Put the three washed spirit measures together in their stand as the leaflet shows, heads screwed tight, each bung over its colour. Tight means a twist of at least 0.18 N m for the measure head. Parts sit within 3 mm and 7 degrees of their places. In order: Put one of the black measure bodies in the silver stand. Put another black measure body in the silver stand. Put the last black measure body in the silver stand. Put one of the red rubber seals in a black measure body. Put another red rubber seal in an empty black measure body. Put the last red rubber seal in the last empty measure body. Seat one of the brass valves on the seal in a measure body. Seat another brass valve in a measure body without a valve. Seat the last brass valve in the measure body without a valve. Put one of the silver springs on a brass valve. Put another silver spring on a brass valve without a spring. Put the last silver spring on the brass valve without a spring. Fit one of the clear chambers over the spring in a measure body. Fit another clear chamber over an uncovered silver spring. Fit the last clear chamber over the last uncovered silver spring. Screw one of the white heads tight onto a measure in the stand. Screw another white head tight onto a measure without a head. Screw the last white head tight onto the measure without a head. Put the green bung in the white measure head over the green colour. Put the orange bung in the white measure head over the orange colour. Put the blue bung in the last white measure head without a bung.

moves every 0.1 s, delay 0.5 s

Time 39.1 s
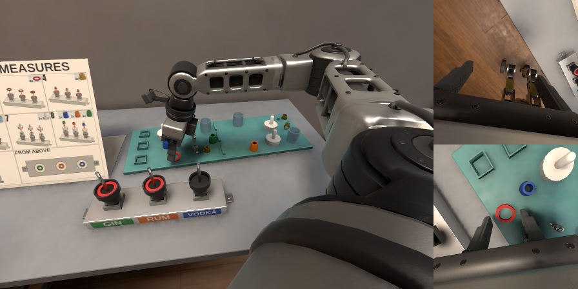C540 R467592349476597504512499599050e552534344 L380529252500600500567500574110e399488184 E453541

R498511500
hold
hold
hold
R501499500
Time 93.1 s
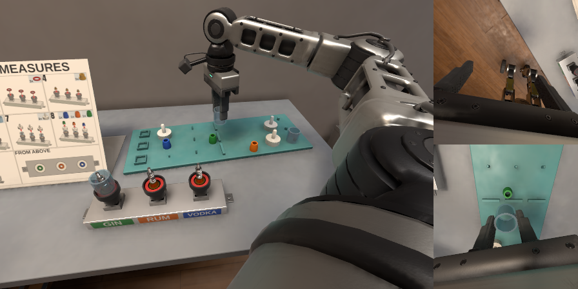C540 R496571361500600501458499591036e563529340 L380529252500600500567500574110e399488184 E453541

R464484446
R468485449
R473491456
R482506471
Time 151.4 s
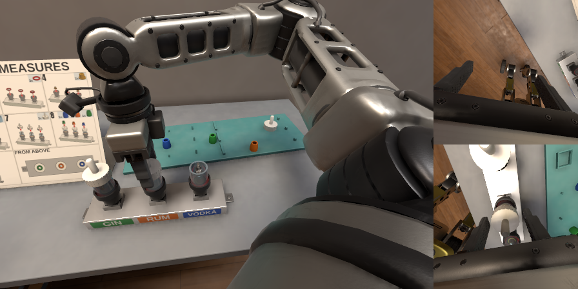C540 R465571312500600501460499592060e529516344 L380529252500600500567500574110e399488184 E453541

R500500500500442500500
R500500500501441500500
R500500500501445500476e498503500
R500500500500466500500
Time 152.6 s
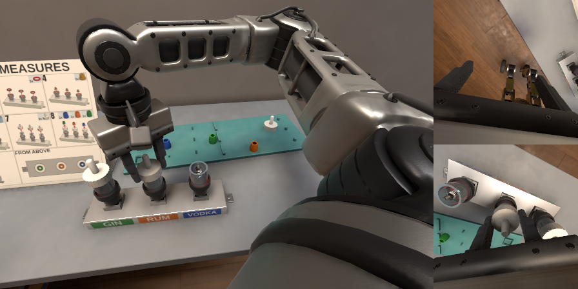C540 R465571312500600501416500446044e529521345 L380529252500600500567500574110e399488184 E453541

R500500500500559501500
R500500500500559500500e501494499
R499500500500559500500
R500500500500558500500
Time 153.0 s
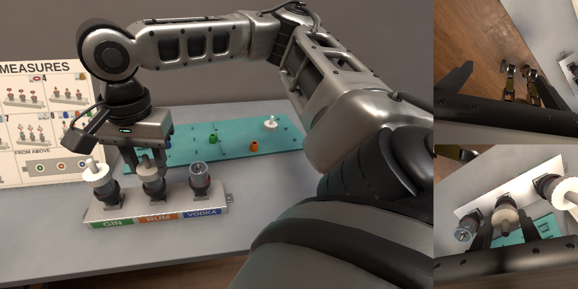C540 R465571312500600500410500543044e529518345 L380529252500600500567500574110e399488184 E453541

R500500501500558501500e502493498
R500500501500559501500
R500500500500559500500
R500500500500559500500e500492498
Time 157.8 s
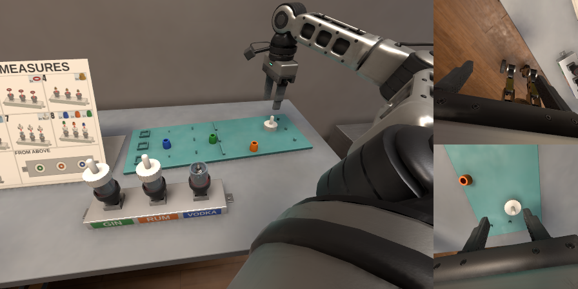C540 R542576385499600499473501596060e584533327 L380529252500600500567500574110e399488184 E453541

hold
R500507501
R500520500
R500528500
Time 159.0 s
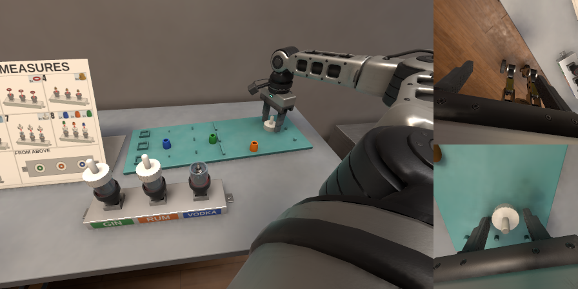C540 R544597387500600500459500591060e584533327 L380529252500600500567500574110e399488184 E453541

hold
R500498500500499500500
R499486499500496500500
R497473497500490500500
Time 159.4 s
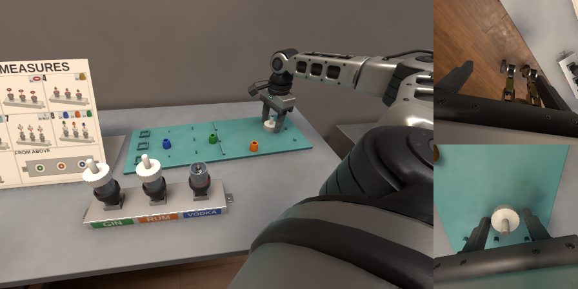C540 R544597387500600500459500591045e584533327 L380529252500600500567500574110e399488184 E453541

R490461487500475500500
R481455476500461500500
R472463464500454499500
R465475454499452499500
R461482450499452500500
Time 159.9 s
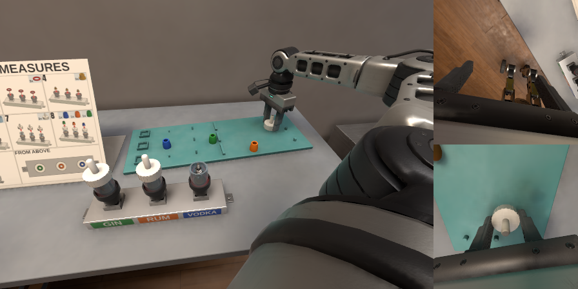C540 R544591386500600500452500588044e584533326 L380529252500600500567500574110e399488184 E453541

R460484449499452500500
R460485449499452500500
R461485449499452500500
R461485449499451500500
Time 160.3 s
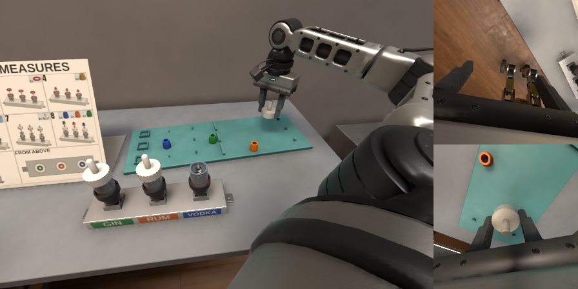C540 R534576374500600501413500548044e586533325 L380529252500600500567500574110e399488184 E453541

R460485449499451500500
R460485449498452500500e465484522
R461486449498452500500e460480522
R463489452499452501500e457480519
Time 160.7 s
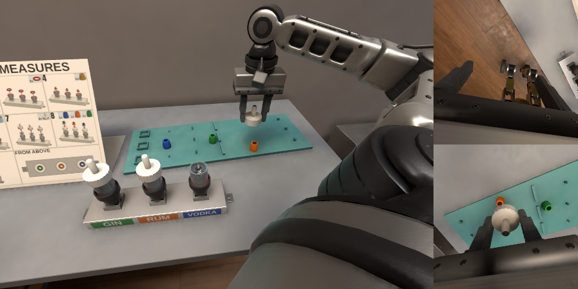C540 R517569352501600501402501478044e582531329 L380529252500600500567500574110e399488184 E453541

R468495458499453500500e458484516
R479506473499463500500
R490516486499476500500
R496513495499488501500
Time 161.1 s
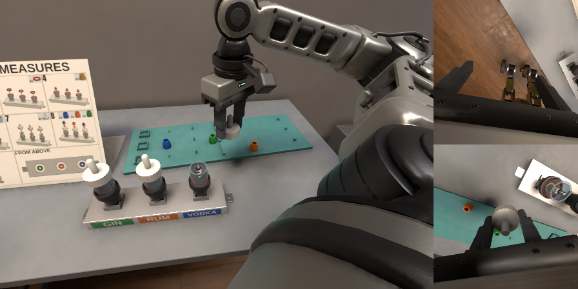C540 R500562330501600501443501418043e567525338 L380529252500600500567500574110e399488184 E453541

hold
hold
hold
R500503500
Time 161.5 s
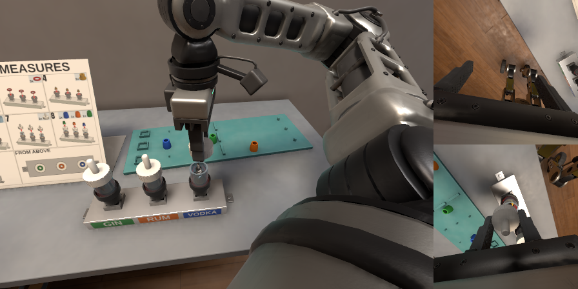C540 R489562315501600501500501400043e554521343 L380529252500600500567500574110e399488184 E453541

R500505500
R500508499
R500509500
R500509500
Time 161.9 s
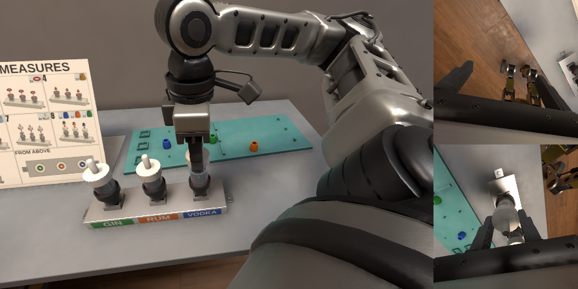C540 R488564315500600500507500400043e554522343 L380529252500600500567500574110e399488184 E453541

R500508500500503500500
R500504500500524500500
R500501500500547500500
R500501500500557500500e501495499
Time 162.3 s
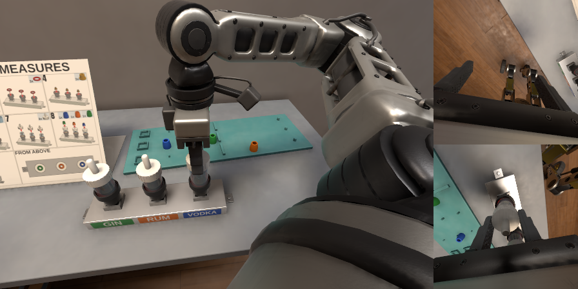C540 R488568315500600500507500400043e554523343 L380529252500600500567500574110e399488184 E453541

R500501500500559500500
R500501500500559500500
R500501500500559500500
R500501499500559500500e502497500
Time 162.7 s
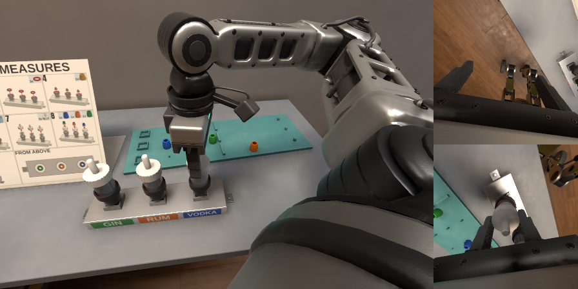C540 R488570315500600500471500404043e554524343 L380529252500600500567500574110e399488184 E453541

R500501499500559500500
R500501500499559500500
R500501500499559500500
R500501499500559500500e501497500
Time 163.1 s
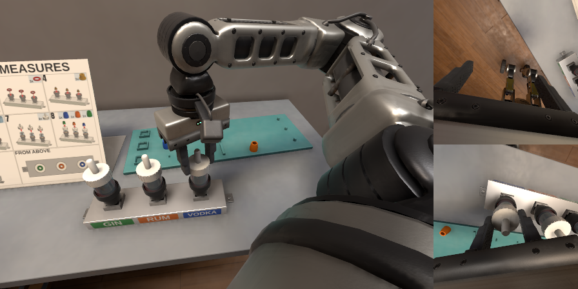C540 R488570315500600500403500474043e554523343 L380529252500600500567500574110e399488184 E453541

R500501499500558500500
R500501500499558500500e502497499
R500501500499559500500
R500501499500559500500
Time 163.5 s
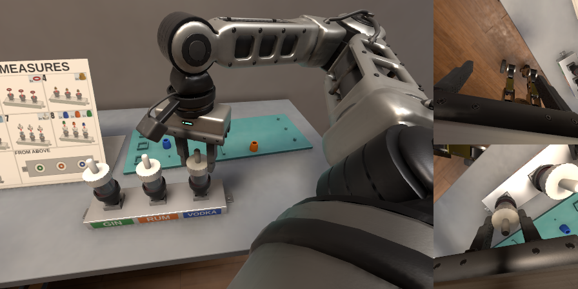C540 R488569315500600500413500550043e555522342 L380529252500600500567500574110e399488184 E453541

R500501499500559500500e501495499
R500501500499559500500
R500501500499559500500
R500501500500559500500
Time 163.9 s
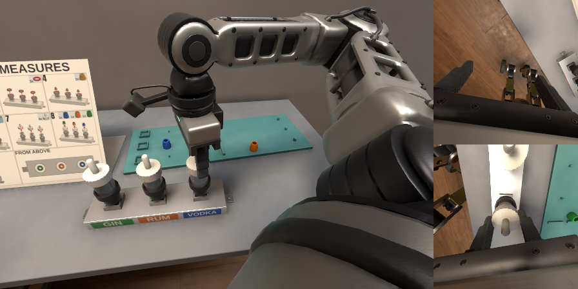C540 R489570315500600500484500599043e555520342 L380529252500600500567500574110e399488184 E453541

R500501499500559500500
R500501499500559500500e500495499
R500501500500559500500
R500501500499559500500 L500500500
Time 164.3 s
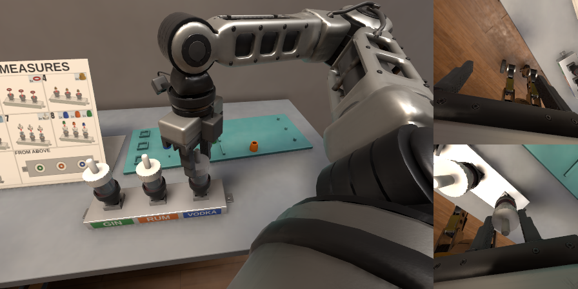C540 R489570315500600500567500574043e555519342 L380529252500600500567500574110e399488184 E453541

R500501500499555500500
R500501500500534500500
hold
hold
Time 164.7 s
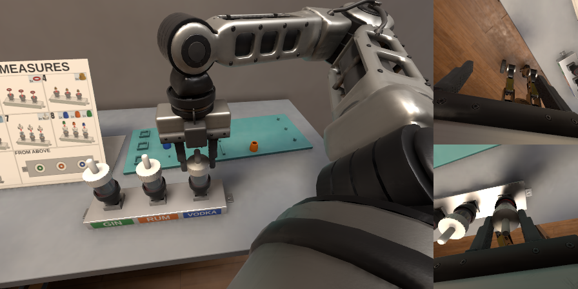C540 R488570315500600500600500493043e555518342 L380529252500600500567500574110e399488184 E453541

R500501500500500500500
hold
hold
R500501500500475500517e500497499
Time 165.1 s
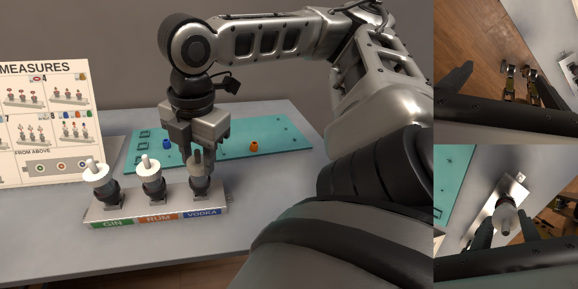C540 R488570315500600500583500444043e555518342 L380529252500600500567500574110e399488184 E453541

R500501500500450500500
R500501500500441500500
R500500500500440500500
R500500500500441500500
R500500500500441500500e500501500
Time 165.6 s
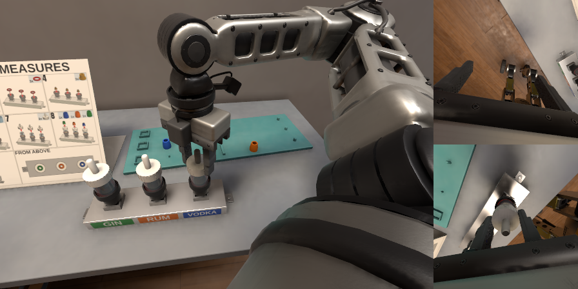C540 R488570315500600500594500466061e555517341 L380529252500600500567500574110e399488184 E453541

R500500500500441500500
R500500500500441500500
R500500501500441500500
R500500501500442500500e500500500
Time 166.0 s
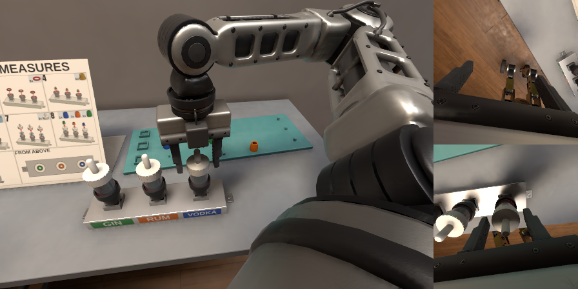C540 R488570315500600500590500543060e555519342 L380529252500600500567500574110e399488184 E453541

R500500500500442500500
R500500499500441500500
R500500500500441500500
R500500500501441500500e501501501
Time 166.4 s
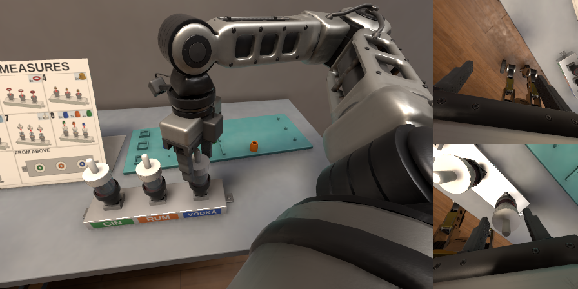C540 R488570315500600500522500597060e555520342 L380529252500600500567500574110e399488184 E453541

R500500500500441500500
R500500500500441500500
R500500500500441500500
R500500500500441500500e500499500
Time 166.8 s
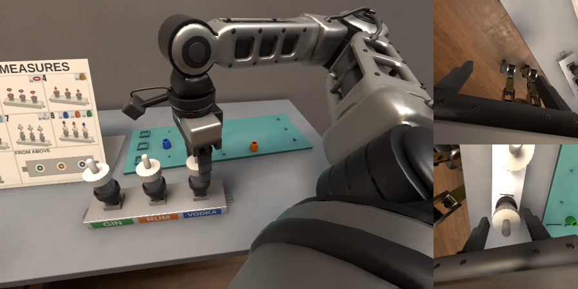C540 R488570315500600499438501578060e555521342 L380529252500600500567500574110e399488184 E453541

R500500500500442500500
R500500500500442500500
R500500500500441500500
R500500500500441500500
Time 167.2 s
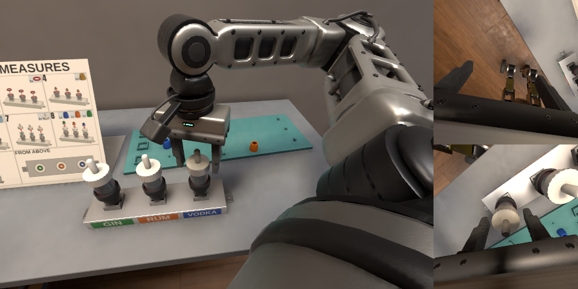C540 R488570315500600500400500500060e554522343 L380529252500600500567500574110e399488184 E453541

R500500500500441500500e500500500
R500500500500445500479
R500500500500466501500
R500500500500493500500
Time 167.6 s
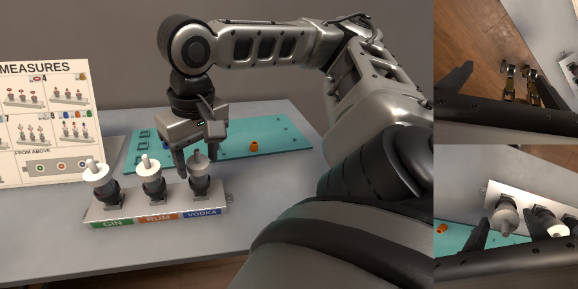C540 R488570315501600500437500422060e554523343 L380529252500600500567500574110e399488184 E453541

R500500500500524500500
R500501500500547500500
R500501500500557500500e502498500
R500501500500559500500
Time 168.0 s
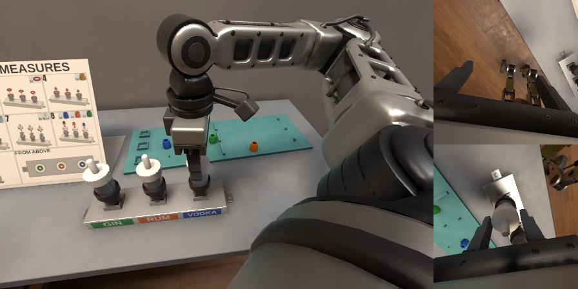C540 R488570315500600500506500400044e554524343 L380529252500600500567500574110e399488184 E453541

R500500500500559500500
R500500500500559500500e500495499
R500501500500559500500
R500500500500559500500
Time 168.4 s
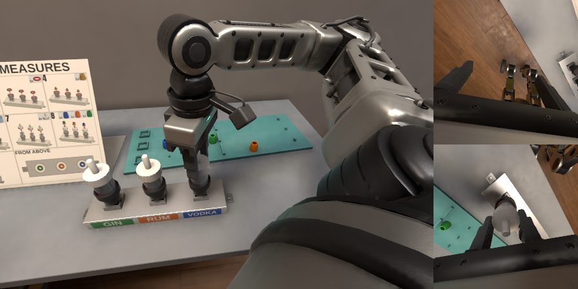C540 R488570315500600500441500419044e554523343 L380529252500600500567500574110e399488184 E453541

R500500500500559500500
R500500500500559500500e500495499
R500500500500558500500
R500500500499558500500
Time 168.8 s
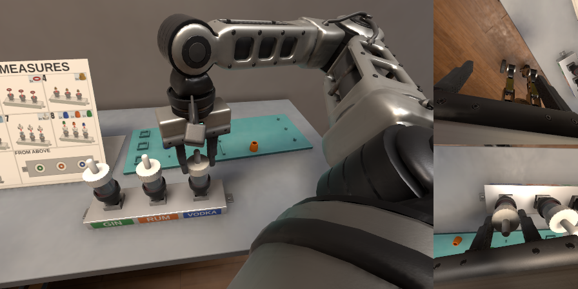C540 R488570315500600500401500485044e555522343 L380529252500600500567500574110e399488184 E453541

R500500500499559500500
R500500499500559500500
R500500499500559500500e501495499
R500500500499559500500
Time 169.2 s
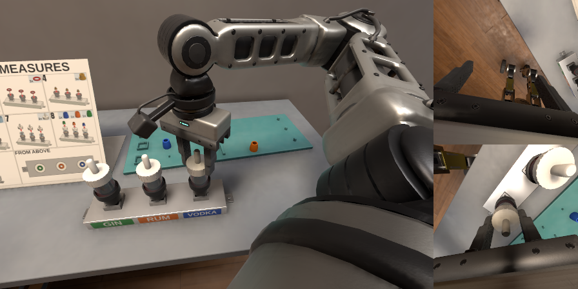C540 R488570315500600500426500568044e555521342 L380529252500600500567500574110e399488184 E453541

R500500500499559500500
R500500499500559500500
R500500499500559500500e500495499
R500500500499559500500
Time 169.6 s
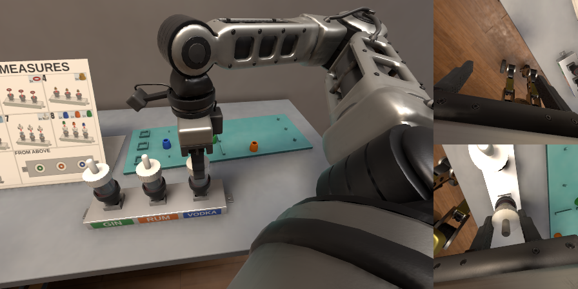C540 R488570315500600501518499598044e555520342 L380529252500600500567500574110e399488184 E453541

R500500500499559501500
R500500499500559501500
R500500499500559500500e501496499
R500500500499555500500
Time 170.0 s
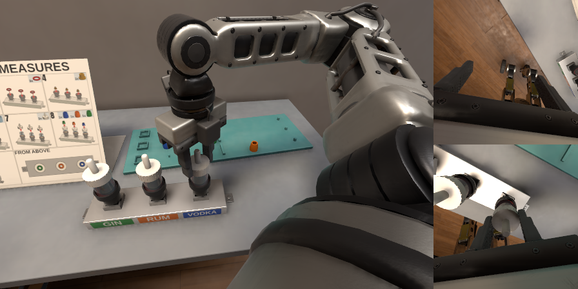C540 R488570315500600501588499547044e555519342 L380529252500600500567500574110e399488184 E453541

R500500500499534500500
hold
hold
R500500499500500500500
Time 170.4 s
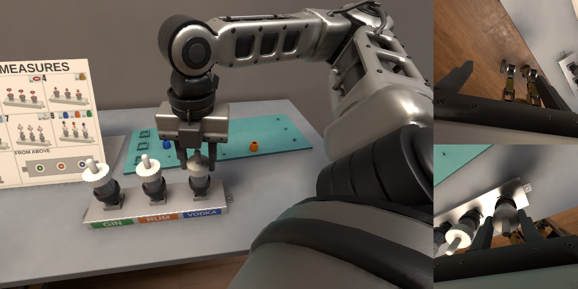C540 R488570315500600500596500471044e555517341 L380529252500600500567500574110e399488184 E453541

hold
hold
R500501500500475500516
R500501500500450500500
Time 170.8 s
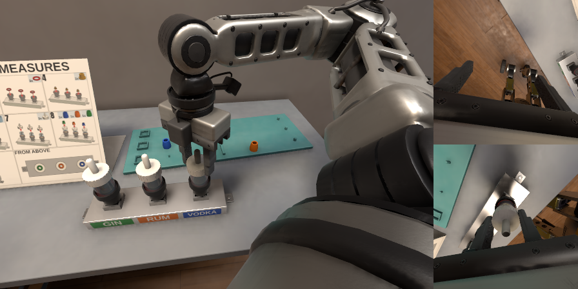C540 R488570315500600500583500444044e556517341 L380529252500600500567500574110e399488184 E453541

R500501500500442499500e500500501
R500500500500442500500
R500499500500441500500
R500500501500441500500
